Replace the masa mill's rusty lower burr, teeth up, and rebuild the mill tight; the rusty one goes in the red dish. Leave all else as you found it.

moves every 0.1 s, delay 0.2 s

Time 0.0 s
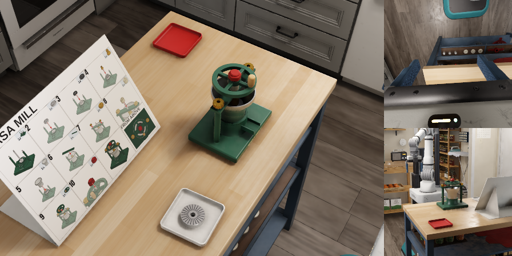C550 R624723477501600500447500415110e652640393

hold
B504500500
B514500500
B527500500
B537500500
B541500500
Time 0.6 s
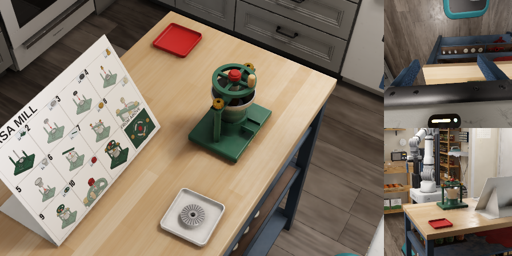C550 R621723479500600500447500415110e650640394

B538500500
B531500500
B519500500
hold
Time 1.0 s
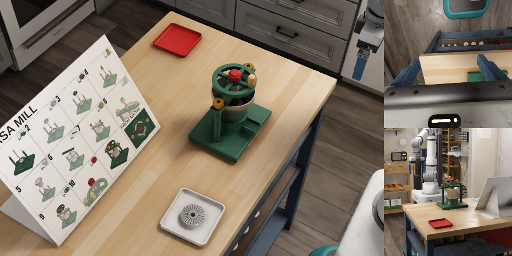C550 R607723488501600500447500415110e637640402

hold
hold
hold
hold
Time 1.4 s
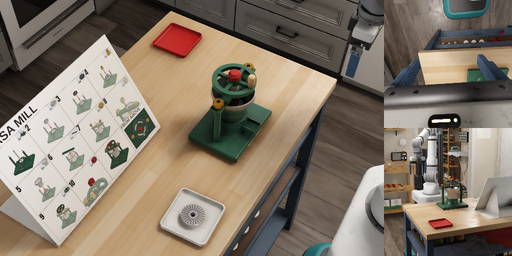C550 R605723489501600500447500415110e633640405

hold
hold
R499498500500502500500
R498490500500510500500
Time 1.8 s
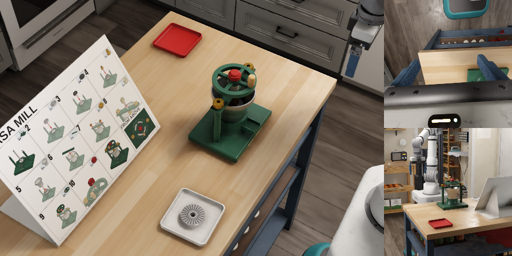C550 R605723489501600500447500415110e633640405

R494480499500522500500
R483470498500536500500
R471466496499548501490
R461470495499553501500
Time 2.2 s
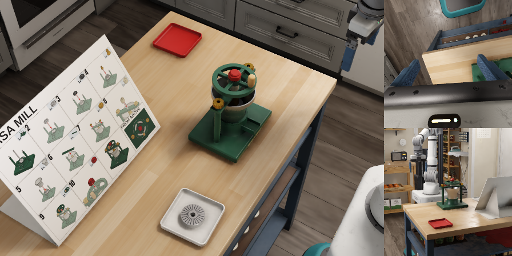C550 R603718489501600500430500428110e633641404

R455477494499554500473
R450484494499554500500
R447489494500555501472
R446494493500556501500
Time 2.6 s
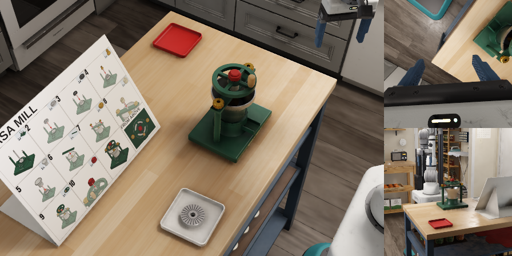C550 R587706487501600500400501495087e634640407

R446497493499557501472
R445500493499557501500
R445502493499556501488
R445504493500556501500
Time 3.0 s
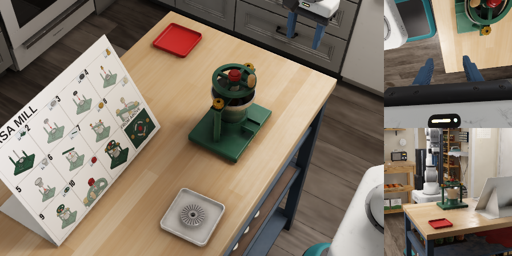C550 R565703485500600500427500569051e629639417

R447507494500555500500
R452510494499550500500
R459512495499544501500
R472512497500533501500
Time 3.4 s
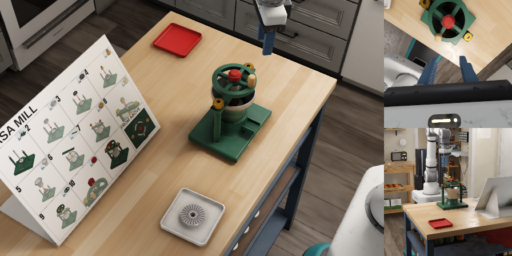C550 R543705483501600500497500600043e618640426

R484511498500522501500
R493507499500512501500
hold
hold
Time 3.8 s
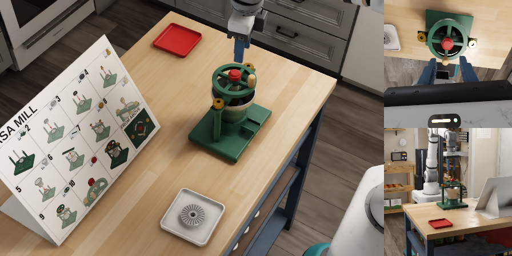C550 R532710482500600500539500592043e609642431

hold
R497509502500499500500
R494518503
R493527504
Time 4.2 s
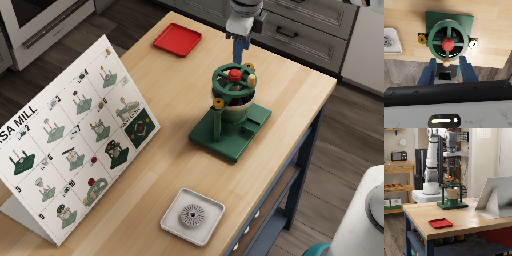C550 R532710482499600500540500592043e609642431

R495530503
R498528501
R499524500
R500517500
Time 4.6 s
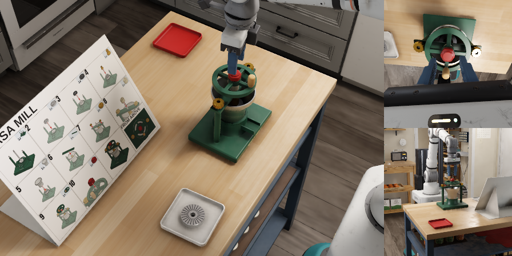C550 R530721483500600500540500592043e606643433

R501511500
R501506500
hold
hold
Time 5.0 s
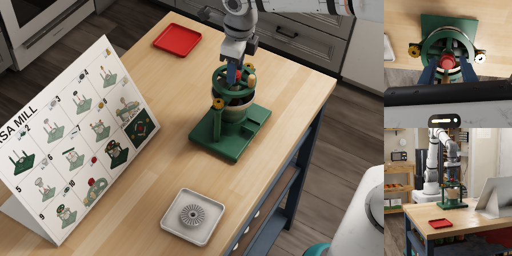C550 R530728483500600500540500592043e604644434

R500499500500500500475
hold
hold
hold
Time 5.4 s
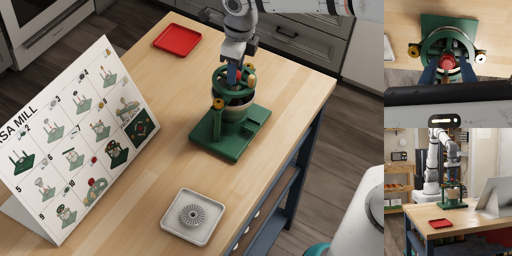C550 R530728483500600500540500592037e604644434

hold
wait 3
R500500501501477500500
R500500501501454500500
R500500501501442500500
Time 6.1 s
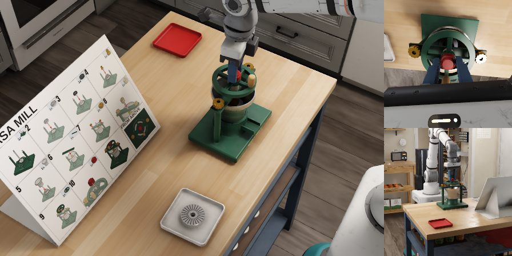C550 R530728483500600500539500592030e604644434

R500500501501441500500
R500500501501441500500
R500500501501441500500
R500500501501442500500
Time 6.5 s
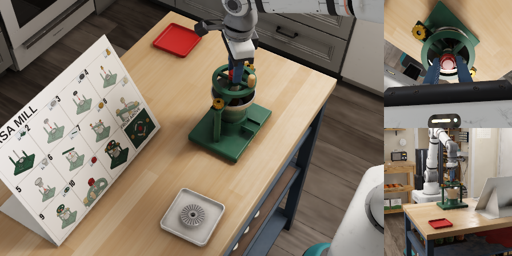C550 R530728483500600500469500595030e604644434

R500500501501442500500
R500500501501442500500
R500500501501441501500
R500500501501441501500
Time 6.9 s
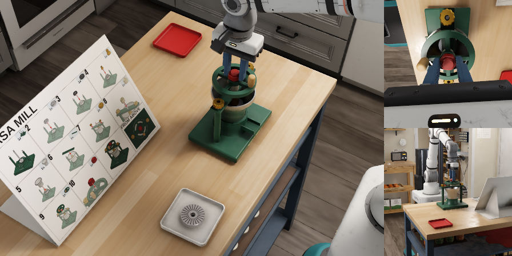C550 R530728483500600499409501541030e604644434

R500500501501442501500
R500500501501442501500
R500500501501442501500
R499500501500442501500
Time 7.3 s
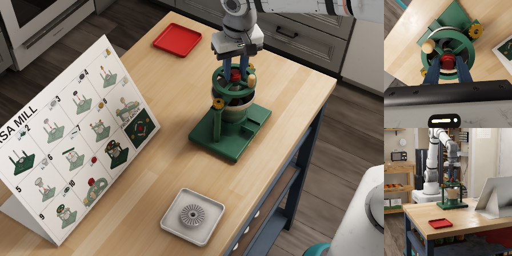C550 R530728483501600500409501460030e603644434

R499500501500442501500
R499500501500442501500
R499500501500442501500
R499500501500441501500
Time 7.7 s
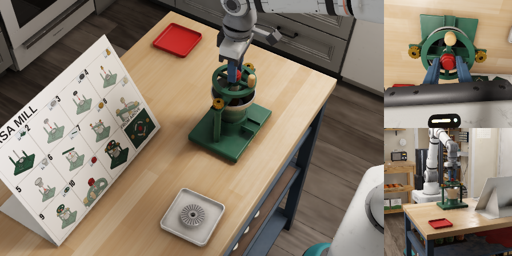C550 R530728483501600500468500405030e603644434

R499500501500441501500
R499500501500442501500
R499500501500442501500
R499500501500442501500
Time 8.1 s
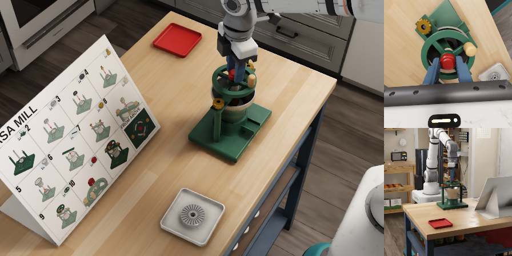C550 R530728483501600500549500413030e604644434

R499500501500442501500
R499500501500442501500
R499500501501442501500
R499500501501442501500
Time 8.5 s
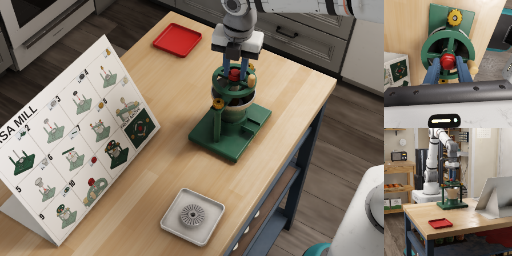C550 R530728483501600500597499477030e604644434

R499500501500444501500
R499500501500459501500
R499500501500476501510
R499500501500489501500
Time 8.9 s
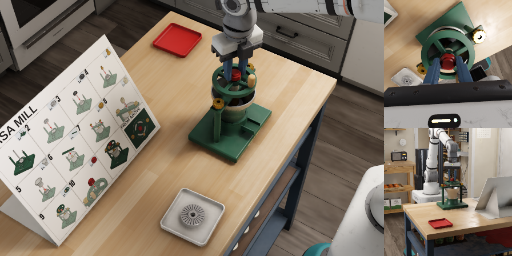C550 R530728483501600500583499556030e603644434

hold
hold
R500500499500504500500
R500500500500524500500
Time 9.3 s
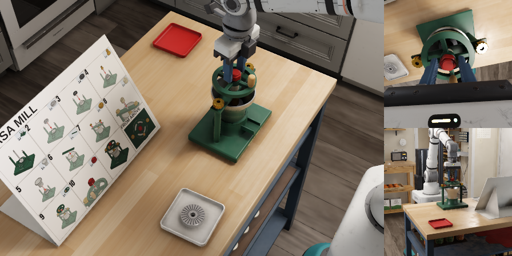C550 R529728483500600500568500573040e603644434

R500500500500545500500
R501499500500556500500
R501499499500558500500
R500500500500559500500
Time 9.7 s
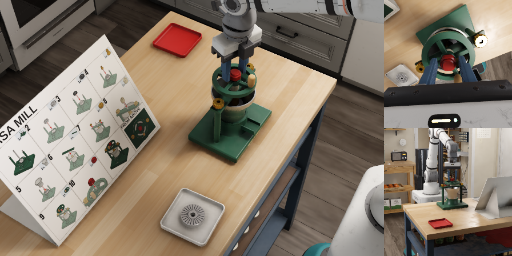C550 R529728483500600500588500548040e603644434

R499500500499559500500
R500500500499558500500
R500500500500558500500
R500500500500558500500
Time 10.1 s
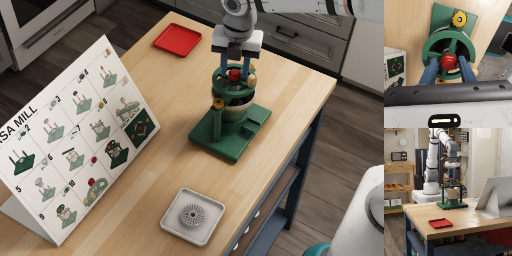C550 R529728483500600500594500467040e604644434

R500500500500559500500
R501500500499559500500
R500499500499558500500
R500499500499558500500
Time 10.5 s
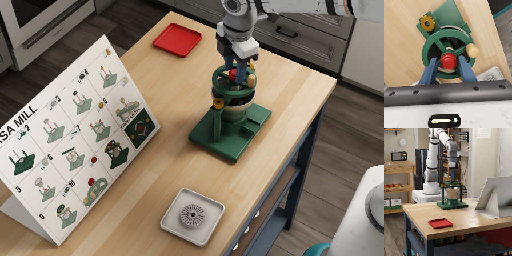C550 R529728483500600500539500408040e604644434

R500500500500559500500
R500500500500559500500
R500500500499558500500
R500500500499558500500
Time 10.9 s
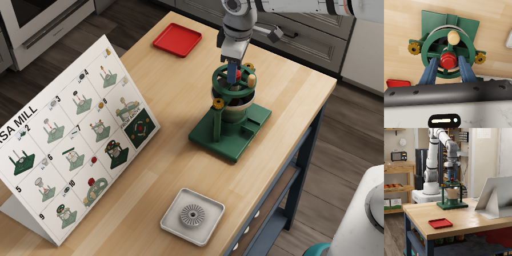C550 R529728483500600500457500410040e604644434

R500500500499559500500
R500500499500559500500
R500500500500558500500
R500500500499558500500
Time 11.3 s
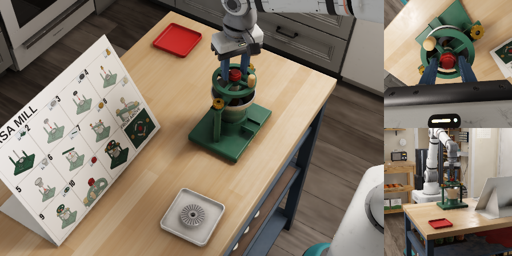C550 R529728483500600500404500471040e604644434

R500499500499559500500
R501500500500559500500
R500500500500554500500
R500500500500535500500
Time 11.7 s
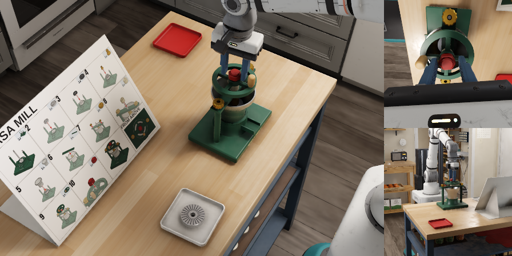C550 R529728483500600500415500552040e604644434

hold
R500500500500502500500
R500499499500500500478
hold
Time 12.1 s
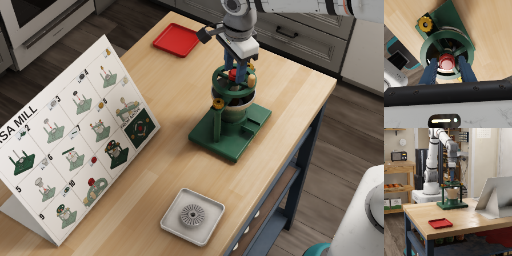C550 R529728483500600500452500588040e604644434

R500500500
hold
hold
hold
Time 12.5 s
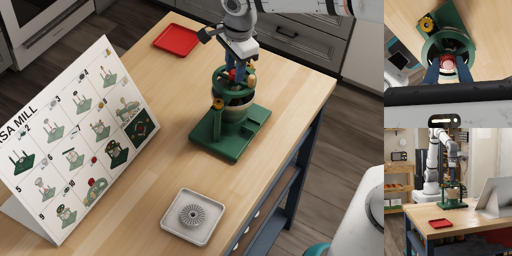C550 R529728483500600500452500588031e604644434

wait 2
R500500501500477500500
R500500501500454500500
R500500501500443500500
R500500502500442500500
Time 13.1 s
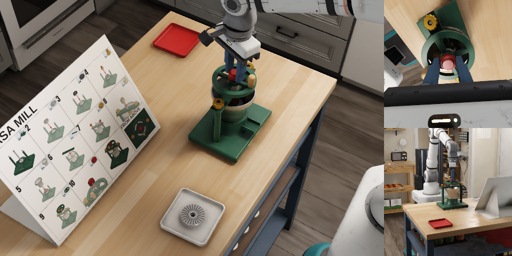C550 R529728483500600500435500576030e604644434

R500500502500442501500
R499500502501442501500
R499500502501442501500
R499500502501442501500
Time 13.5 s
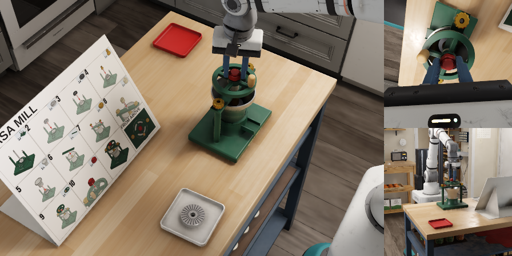C550 R530727483500600499400500505030e604644434

R499500502501442501500
R499500502501442501500
R499500501501442501500
R498500501500442501500
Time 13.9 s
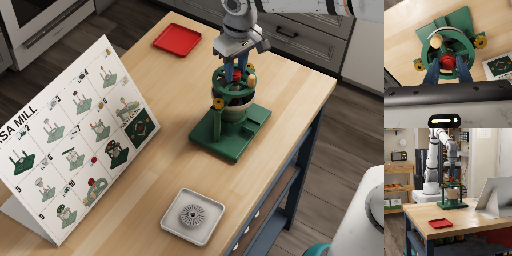C550 R530727483501600500428500430030e604644434

R498500501500442501500
R498500501501442501500
R498500501500442501500
R498500501500442501500
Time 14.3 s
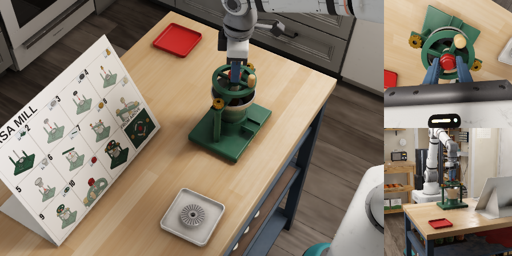C550 R530727483501600500502500400030e604644434

R498500500501442501500
R498500500500442501500
R498500500500441501500
R499500500500441501500
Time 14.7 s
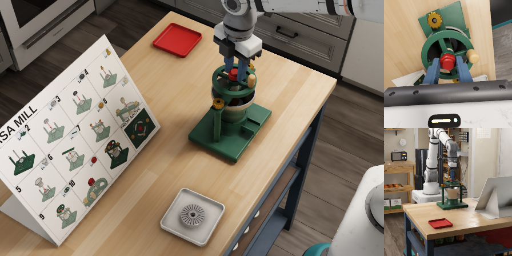C550 R530727483501600500574499433030e604644434

R499500500500442501500
R499500500500442501500
R499500500500443501500
R499500500500446501500
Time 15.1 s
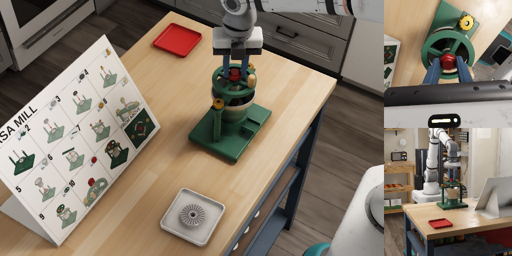C550 R530727483501600500600499509030e603644434

R499500500500460501500
R500500500500476501510
R500500500500489501509
hold
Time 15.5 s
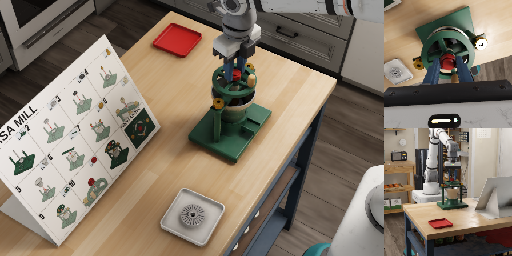C550 R530727483501600500573499569030e603644434

hold
R500500500500504501500
R500500500500523500500
R500500500499545500500
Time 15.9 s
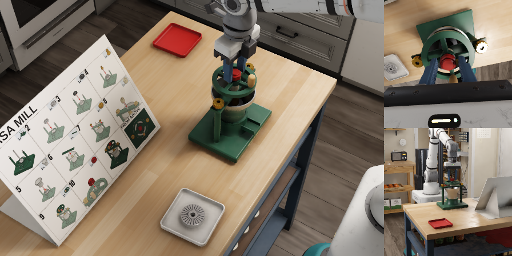C550 R529727483500600500569500573039e604644434

R500500500499556500500
R500500500500558500500
R500499500500558500500
R500499500500559500500
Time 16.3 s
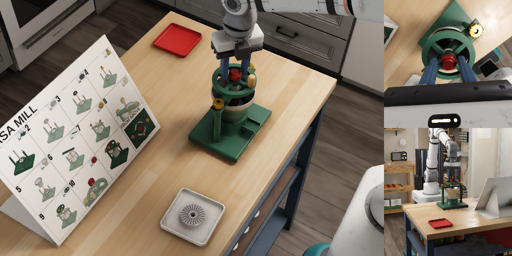C550 R529727483500600500598500519039e604644434

R500500500499559500500
R500500499499558500500
R500500500500558500500
R500500500500559499500
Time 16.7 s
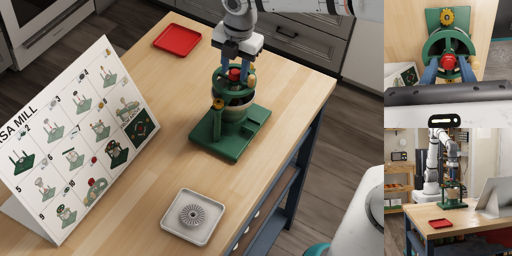C550 R529727483500600500580500439039e604644434

R500500500499559500500
R500500500499558500500
R501499500500558500500
R500499500500559500500
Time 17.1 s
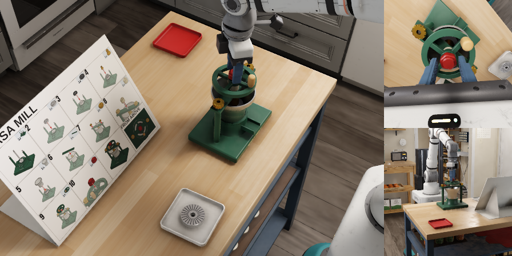C550 R529727483500600500508500400039e604644434

R500500500499559500500
R500500500499558500500
R500500500499558500500
R500500500500558500500
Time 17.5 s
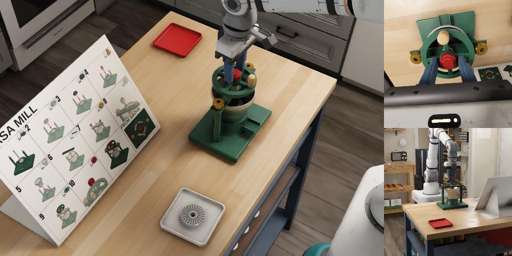C550 R529727483500600500431500427039e604644434

R500500500500559500500
R500500500500559500500
R500500499499558500500
R500500500499558500500
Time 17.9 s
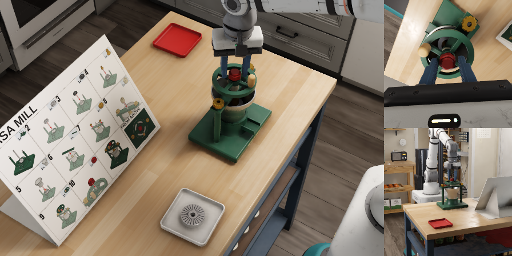C550 R529727483500600500400500502039e604644434

R500500500500559500500
R500500500500555500500
R501499500500535500500
R501499500500514500500
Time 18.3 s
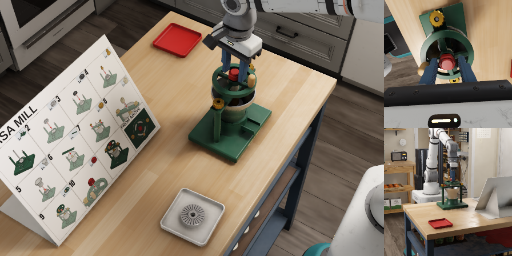C550 R529727483500600500435500576039e604644434

hold
R500500500500500500479
hold
R500500500
